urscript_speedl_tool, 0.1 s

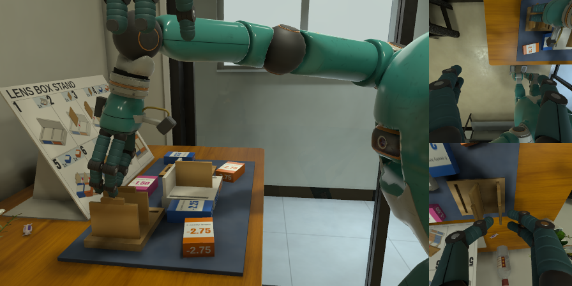R -169 199 514, -24 97 -2, -14 -6 -99, 23, tips 0 -20 145, 12 19 147, -12 19 147. L -47 -31 341, 0 100 0, 22 0 98, 126, tips 0 75 145, 12 -74 147, -12 -74 147. Base. Camera 1070, 0 25 97, 100 1 0

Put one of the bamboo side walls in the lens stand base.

speedl(in_tool([0.000, 0.000, 0.000, 0.00, 0.00, 0.00]), a=5) # right
rq_move(207) # right
set_thumb([0.000, 0.000, 0.000]) # right
set_index([0.000, 0.000, 0.000]) # right
set_middle([0.000, 0.000, 0.000]) # right
speedl(in_tool([0.000, 0.000, 0.000, 0.00, 0.00, 0.00]), a=5) # left
rq_move(0) # left
set_thumb([0.000, 0.000, 0.000]) # left
set_index([0.000, 0.000, 0.000]) # left
set_middle([0.000, 0.000, 0.000]) # left
set_base([0.000, 0.000, 0.00])
